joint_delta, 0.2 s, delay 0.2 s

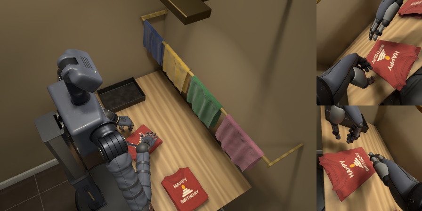R joints -3 44 -51 126 10 -53 23, 303 -104 907, 0 0 -100, 75 66 0, 29, tips 56 103 75, 27 143 97, 4 152 103, -18 144 99, -39 121 87. L joints -8 34 -60 128 -21 -71 54, 264 67 908, 0 -1 -100, -96 28 -1, 21, tips 15 -29 124, 21 -65 125, 4 -65 125, -13 -65 122, -28 -67 109. Torso joints 881. Base. Camera -44 -658 2248, 36 47 -81, 83 -56 4

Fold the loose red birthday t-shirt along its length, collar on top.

R461470505476428543523499t499501499i500500500m500501499r500501499l499501499 L491511497511495504500502t500500500i500499500m500499500r500499500l500499500 B500500500
